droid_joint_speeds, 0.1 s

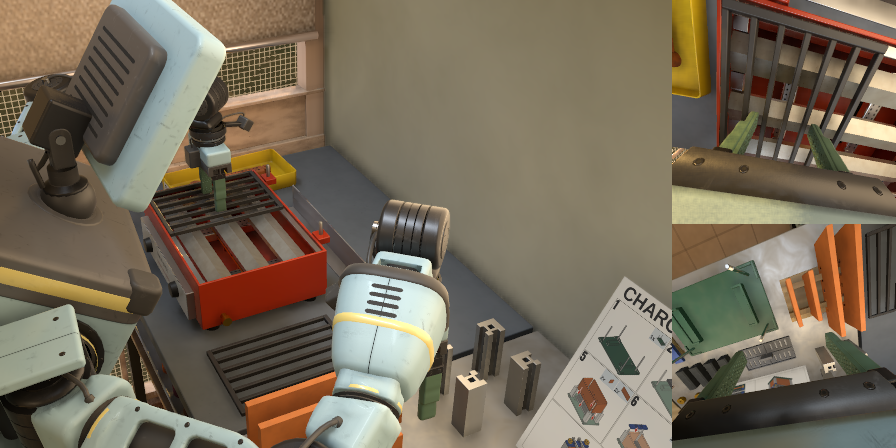R joints 129 56 -70 104 -79 115 -129, 477 -318 242, 0 0 -100, 0 100 0, 110. L joints 131 80 -91 119 96 -97 -136, 415 407 125, 0 0 -100, 9 -100 0, 70. Torso joints 346. Base. Camera 107 -1007 943, 32 79 -53, 93 -37 0

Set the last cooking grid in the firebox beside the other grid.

[0.00, 0.00, 0.00, 0.00, 0.00, 0.00, 0.00, 0.00, 0.07, -0.02, 0.07, -0.02, 0.08, -0.11, 0.01, 0.37, 0.000, 0.000, 0.000, 0.00]
